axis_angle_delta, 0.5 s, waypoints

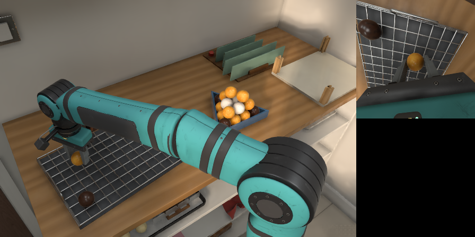R 611 287 71, 0 0 -100, 81 59 0, 42. Camera -27 336 781, 62 -38 -69, -51 -86 2

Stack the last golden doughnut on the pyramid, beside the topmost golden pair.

position: -1.7 -20.3 5.6; rotation: -0.98 0.12 -0.15 0.2; gripper: 4.2
